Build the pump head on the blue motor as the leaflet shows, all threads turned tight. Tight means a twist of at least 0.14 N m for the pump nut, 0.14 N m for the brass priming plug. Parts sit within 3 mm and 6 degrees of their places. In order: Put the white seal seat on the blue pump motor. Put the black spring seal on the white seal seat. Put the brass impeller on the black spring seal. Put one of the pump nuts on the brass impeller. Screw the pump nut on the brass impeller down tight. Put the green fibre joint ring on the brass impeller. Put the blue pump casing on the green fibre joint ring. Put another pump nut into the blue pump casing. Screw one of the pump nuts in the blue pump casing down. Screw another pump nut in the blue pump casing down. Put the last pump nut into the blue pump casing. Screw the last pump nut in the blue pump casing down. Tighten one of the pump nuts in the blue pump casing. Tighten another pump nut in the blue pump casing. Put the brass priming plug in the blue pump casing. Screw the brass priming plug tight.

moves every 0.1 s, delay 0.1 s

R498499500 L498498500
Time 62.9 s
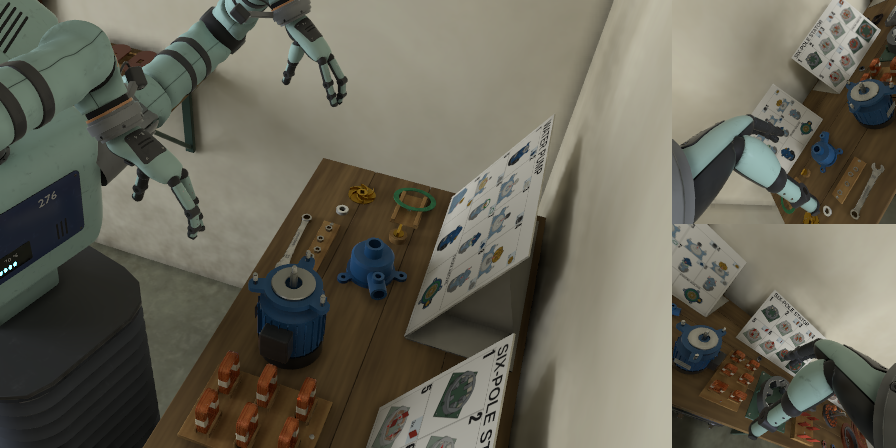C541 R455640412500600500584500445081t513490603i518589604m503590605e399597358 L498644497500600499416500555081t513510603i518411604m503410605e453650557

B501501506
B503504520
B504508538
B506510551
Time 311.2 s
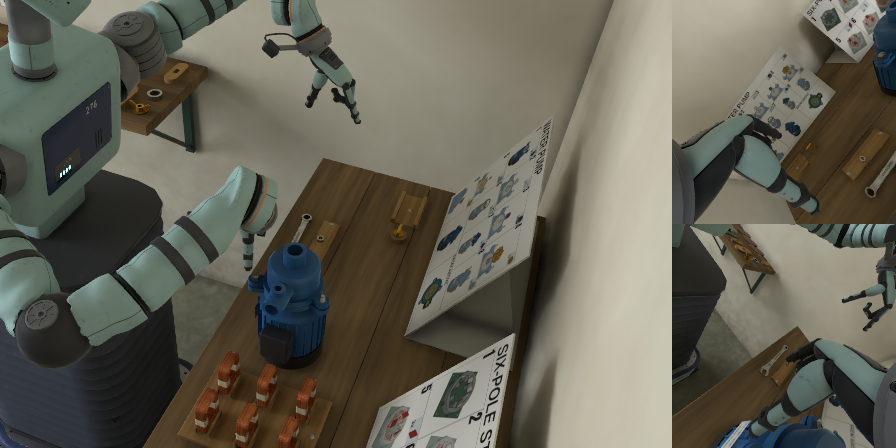C541 R480690451500600500516500599060t513490603i513589604m505536562e424665383 L509665515500600500411500546060t513510603i512411604m505463562e467634596

hold
R491498490
R487498481
R503498478
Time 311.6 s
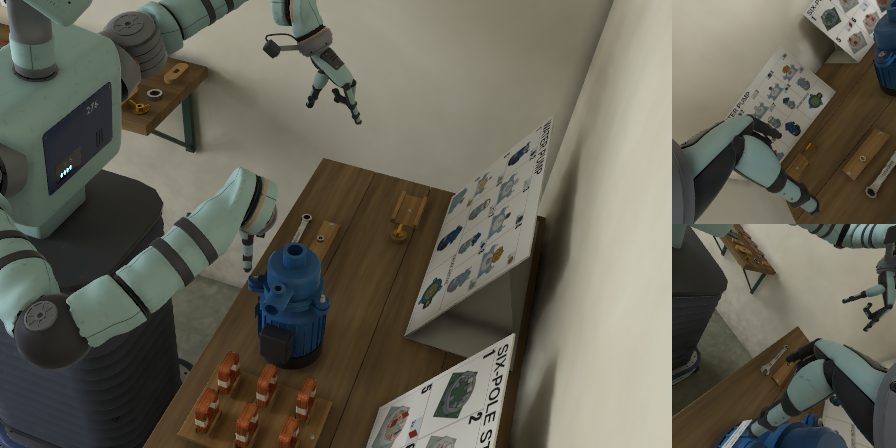C541 R478690448500600500516500599060t513490603i513589604m505536562e421665380 L509665515500600500411500546060t513510603i512411604m505463562e467634596

R520499481
R515499493
R502499505
R494498508
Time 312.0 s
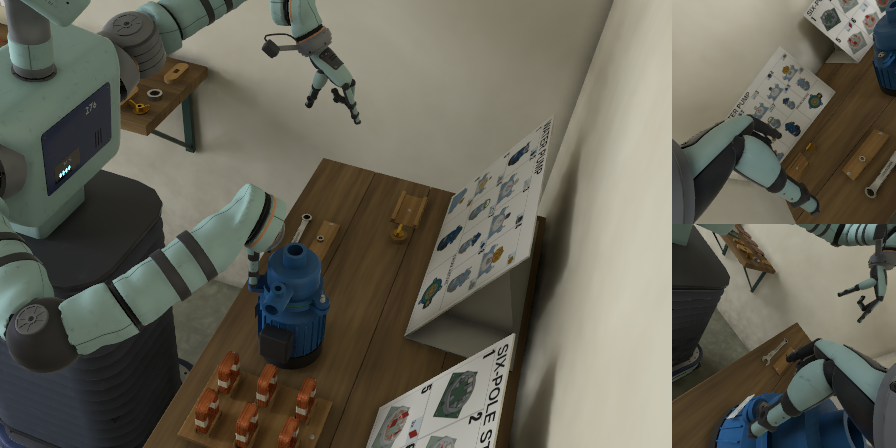C541 R483690442500600501516500599061t513490603i513589604m505536562e423665381 L509665514500600500411500546060t513510603i512411604m505463562e467634596

R492498507
R494498508
R498499509t502504502
R502499508t502506502
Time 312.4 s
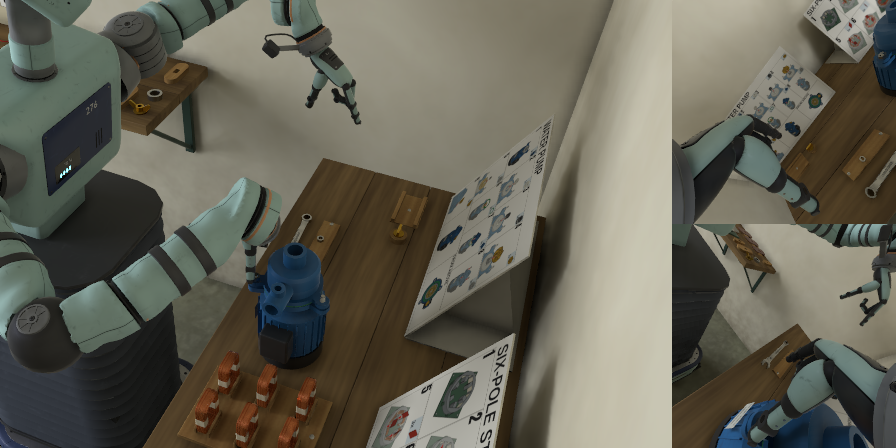C541 R481690445500600500516500599065t513485602i513589604m505536562e423665381 L509665514500600500411500546060t513510603i512411604m505463562e467634596

R505499507
R506499508t498508503
R503499508t495508503
R489499499500499499500t493508503
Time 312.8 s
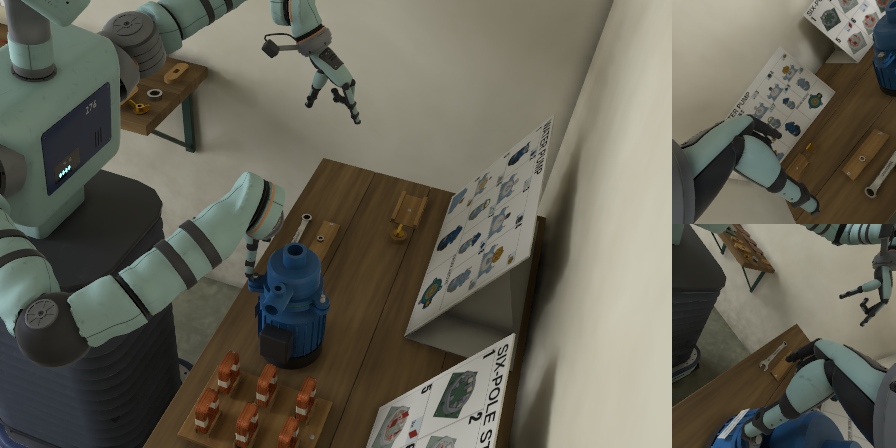C541 R482690448500600500516500599064t520486602i513589604m505536562e425665383 L509665514500600500411500546060t513510603i512411604m505463562e467634596

R479499488t492508502
R494499482t497500500
R515498482t499496499
R514499493
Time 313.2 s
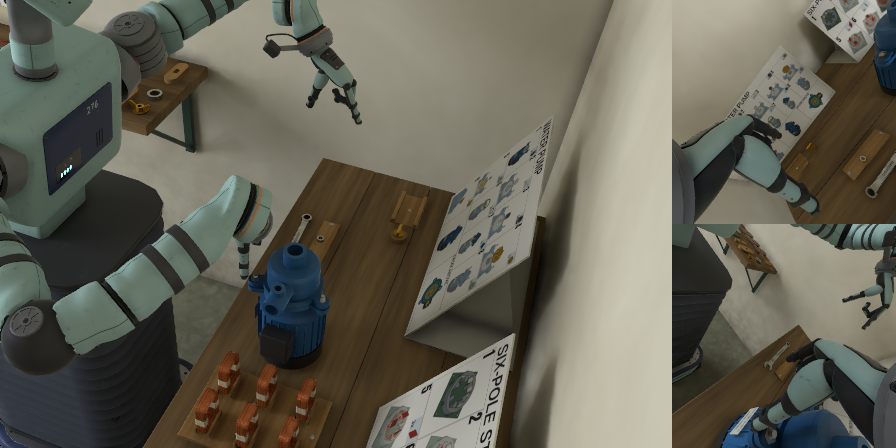C541 R480690443501600500516500599057t513493604i513589604m505536562e422665380 L509665514500600500411500546060t513510603i512411604m505463562e467634596

R502499504t499497499
R495498508
R493498507
R494498507t501503501
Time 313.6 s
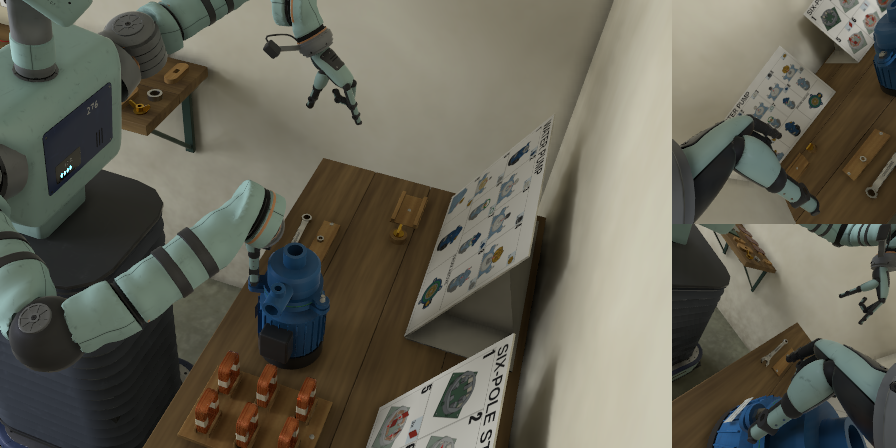C541 R482690444500600500516500599064t512486602i513589604m505536562e422665381 L509665514500600500411500546060t513510603i512411604m505463562e467634596

R497499508t501504502
R502499508t501506502
R505499507
R506500508t499510503
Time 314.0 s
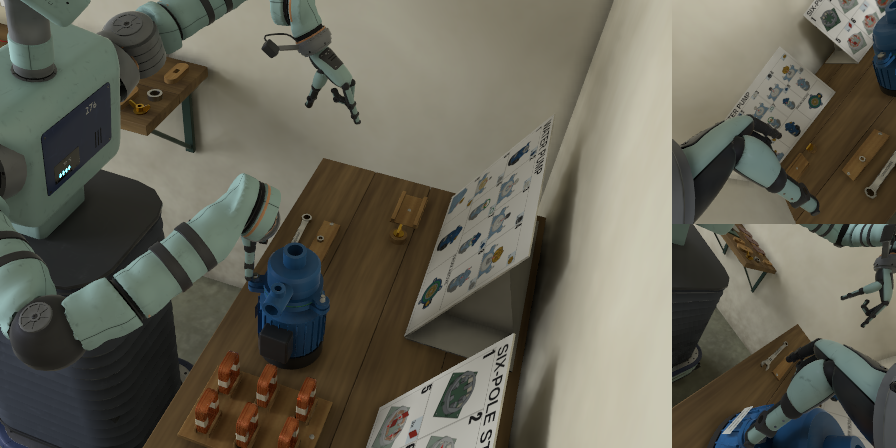C541 R481689447501600500516500599066t516484601i513589604m505536562e424664383 L509665514500600500411500546060t513510603i512411604m505463562e467634596

R505500509t496509503
R496500508t495509503
R488500505t495507502
R490499502t499500500
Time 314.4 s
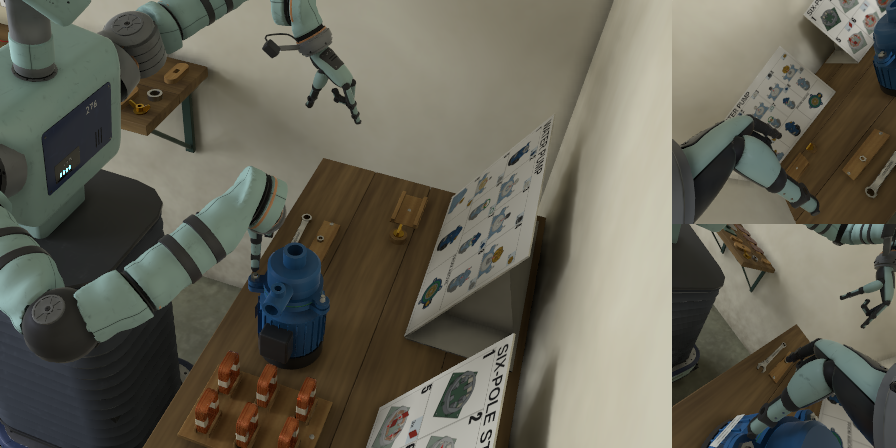C541 R481690451500600499516500599057t513493604i513589604m505536562e425665383 L509666515500600500411500546060t513510603i512411604m505463562e467634596

R495498500t501496499
Rt501495499
hold
hold
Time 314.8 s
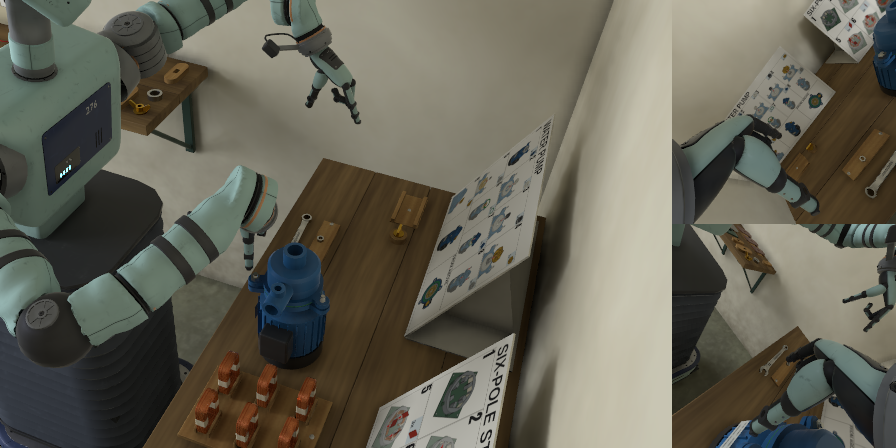C541 R480690451501600500516500599060t513491604i513589604m505536562e424665383 L509665515500600500411500546060t513510603i512411604m505463562e467634596

hold
R491499490
R487499480500500501500
R502498477
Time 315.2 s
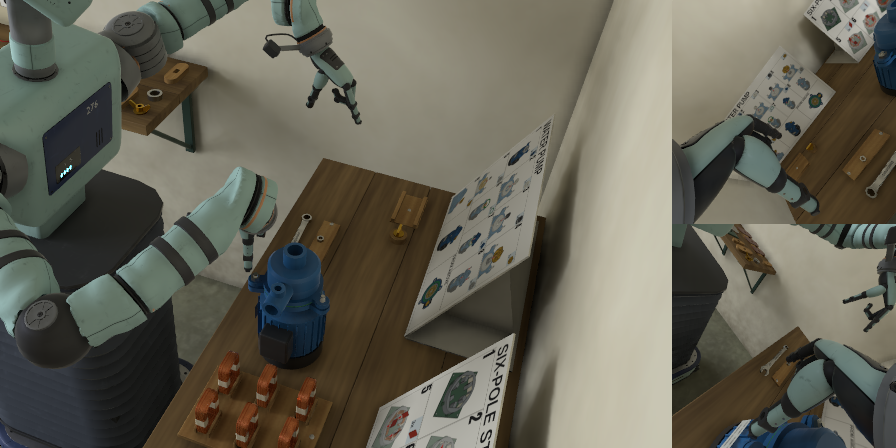C541 R478690448500600500516500599060t513490603i513589604m505536562e421665380 L509665515500600500411500546060t513510603i512411604m505463562e467634596

R519499481
R515499494
R503499505
R495498508
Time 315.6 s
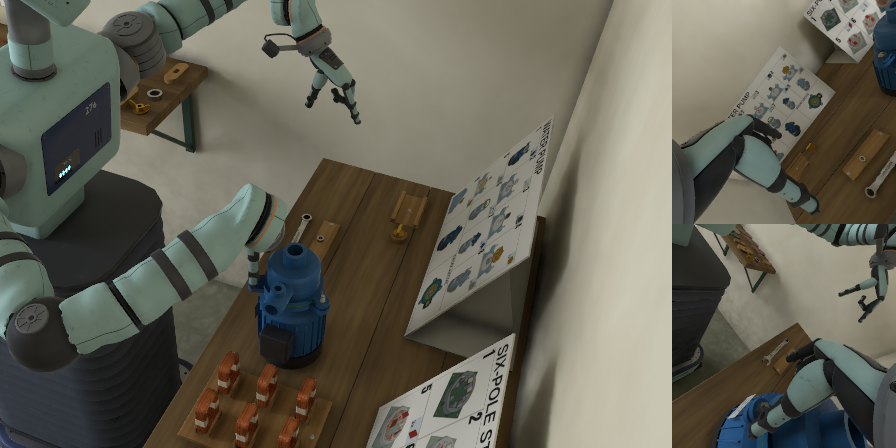C541 R483690442499600500515500599061t513490603i513589604m505536562e423664381 L509665514500600500411500546060t513510603i512411604m505463562e467634596

R492498507
R494498507
R498499508t501504502
R502499508t501505502
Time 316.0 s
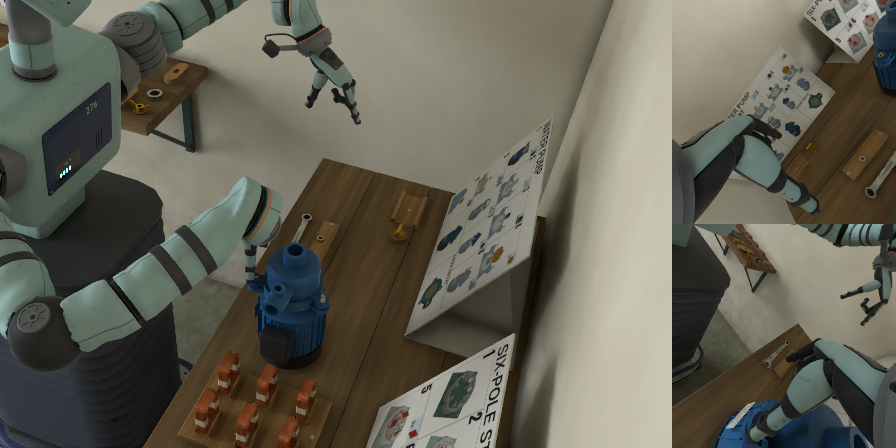C541 R481690445500600500516500599065t512485602i513589604m505536562e423664382 L509665514500600500411500546060t513510603i512411604m505463562e467634596

R505499508t501508503
R506499509t499511504
R504500509t496511504
R496501507t494510503
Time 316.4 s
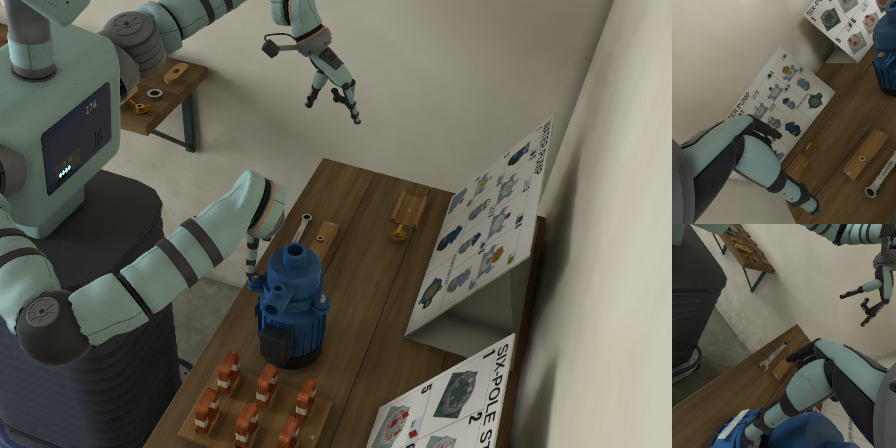C541 R482689449499600499516501599064t517486602i513589604m505536562e426664384 L509665515500600500411500546060t513510603i512411604m505463562e467634596

R489501505t496509503
R490500502t498504501
Rt500497499
Rt501495499
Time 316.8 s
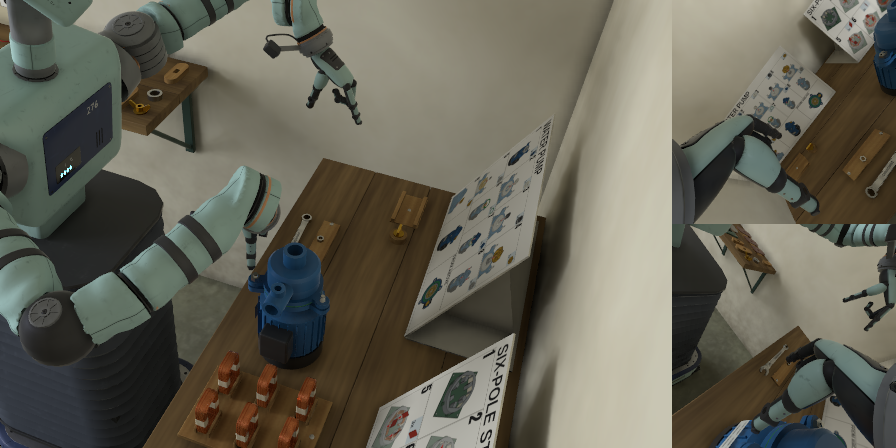C541 R480690451500600500516500599056t512495605i513589604m505536562e425664383 L509665514500600500411500546060t513510603i512411604m505463562e467634596

hold
hold
hold
R499497500t500499500
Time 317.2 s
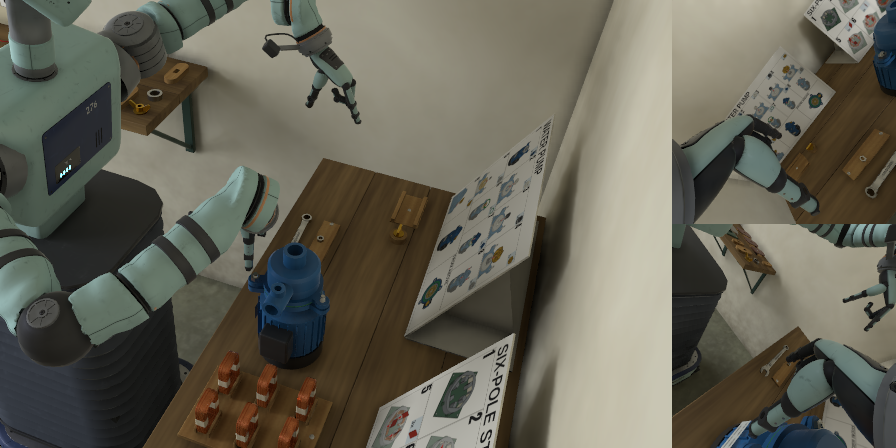C541 R480690451499600500516500599060t513490603i513589604m505536562e425665383 L509665515500600500411500546060t513510603i512411604m505463562e467634596

R498495500
R498490500
R499484500
R499481500
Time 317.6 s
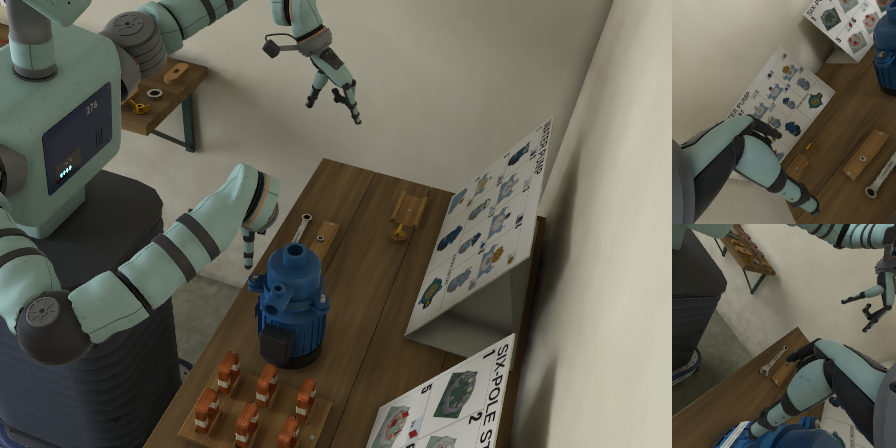C541 R480687451500600500515500599061t513489603i513589604m505536562e425662383 L509665514500600500411500546060t513510603i512411604m505463562e467634596

R499481499
R498482499
R498482498
R498482496
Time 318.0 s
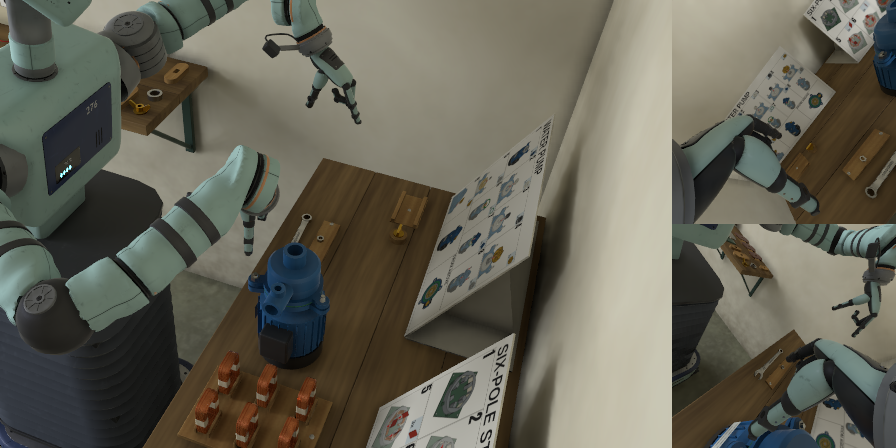C541 R480679450500600500515500599061t513489603i513589604m505536562e425657383 L509665515500600500411500546060t513510603i512411604m505463562e467634596

R498482495500501500500
R497483494500507500500
R497484492500513500500
R496485489500516500500
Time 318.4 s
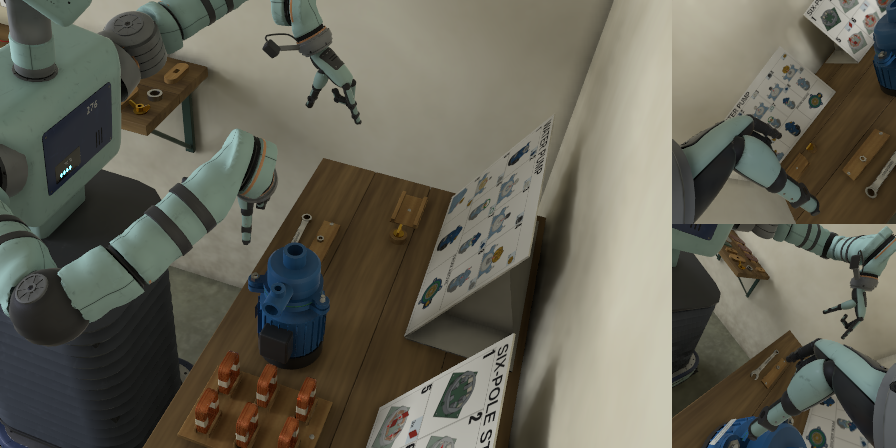C541 R479672448499600500523500597061t513489603i513589604m505536562e423652381 L509665515500600500411500546060t513510603i512411604m505463562e467634596

R496487488500516500500
R496490486500516499500
R495491485500516500500
R495493484500516500500
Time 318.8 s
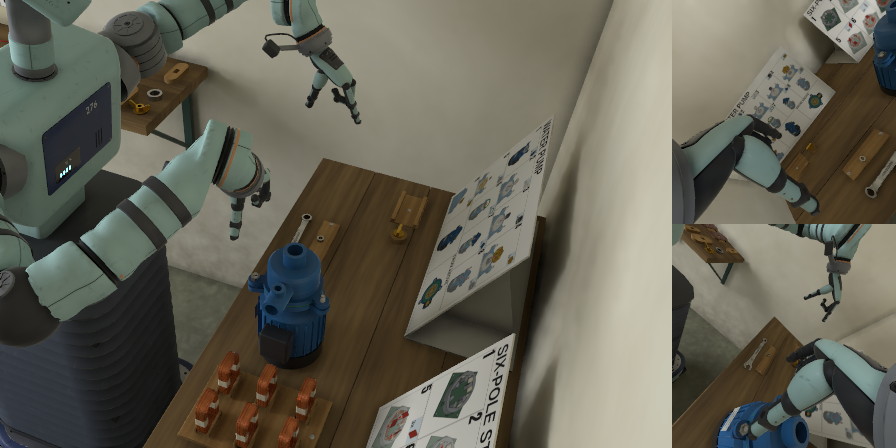C541 R478667442500600500546500589061t513489603i513589604m505536562e416648376 L509665515500600500411500546060t513510603i512411604m505463562e467634596

R495494484500516500500
R495496484500516500500
R495497484500515500500
R495498483500515500500
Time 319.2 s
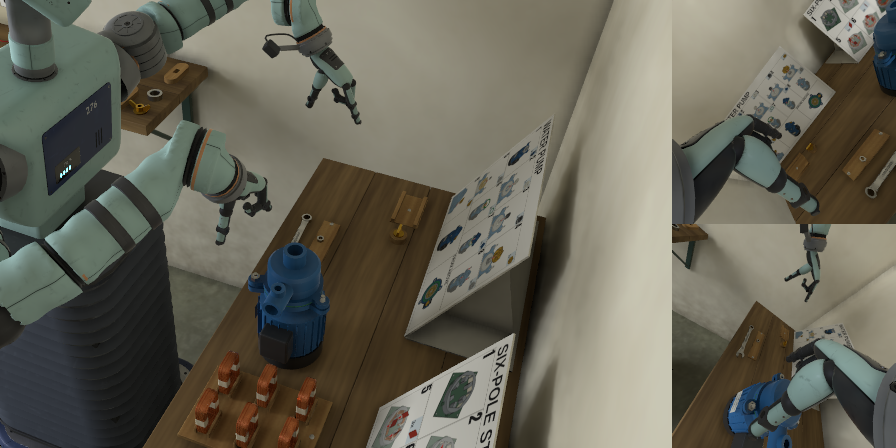C541 R477666435500600500567500574061t513489603i513589604m505536562e408645372 L509665514500600500411500546060t513510603i512411604m505463562e467634596

R495499483500516500500
R495499483500516500500
R495498484499516500500
R495498484499516500500
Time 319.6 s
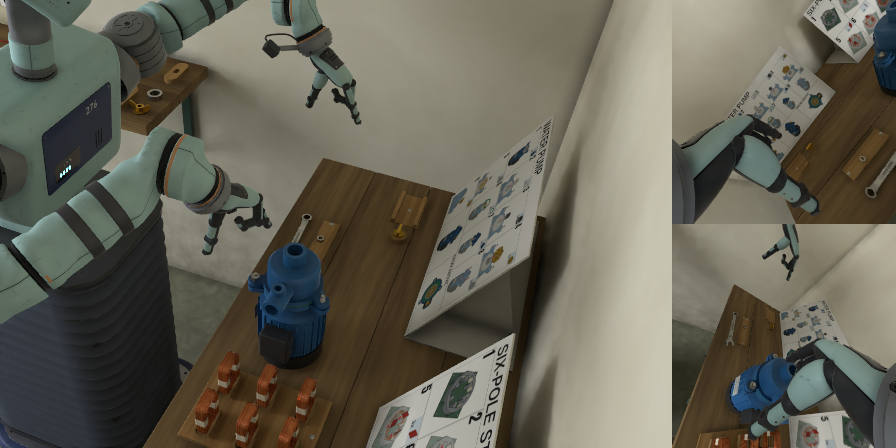C541 R475666427500600500583500556061t513489603i513589604m505536562e401642369 L509665514500600500411500546060t513510603i512411604m505463562e467634596

R495499484500516500500
R495499484500516500500
R496498484500516500500
R495498484500515500500
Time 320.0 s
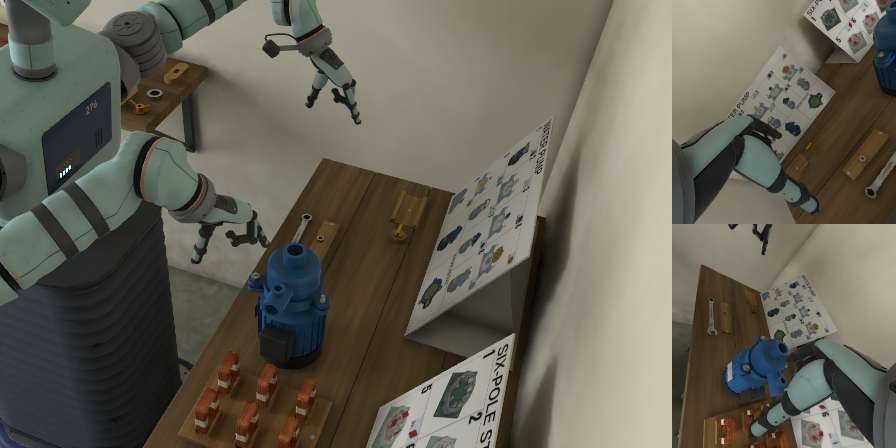C541 R473665420500600500594500533061t513489603i513589604m505536562e394640368 L509665514500600500411500546060t513510603i512411604m505463562e467634596

R495499484499515500500
R495499483499516500500
R495498484500516500500
R495498484500516500500
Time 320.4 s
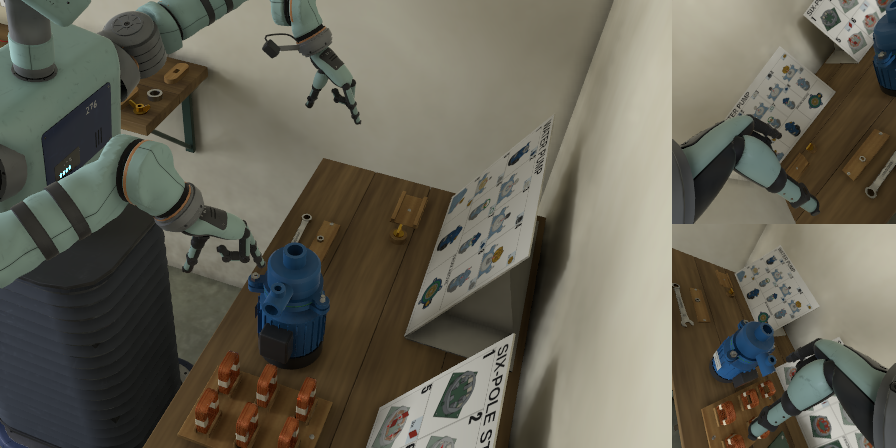C541 R472665412500600500600500510061t513489603i513589604m505536562e389637367 L509665514500600500411500546060t513510603i512411604m505463562e467634596

R495498484499516500500
R495499484499516500500
R496499485500514500500
R497498491500509500500
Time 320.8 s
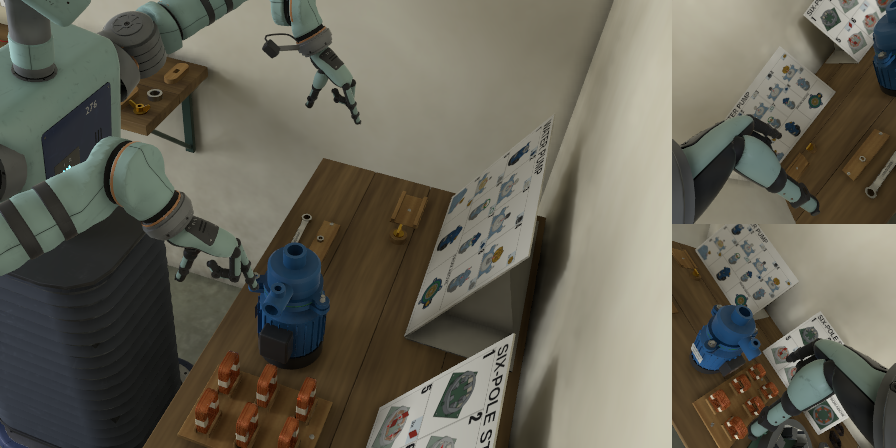C541 R470665405500600500599500485061t513489603i513589604m505536562e386636367 L509665514500600500411500546060t513510603i512411604m505463562e467634596

hold
hold
hold
hold
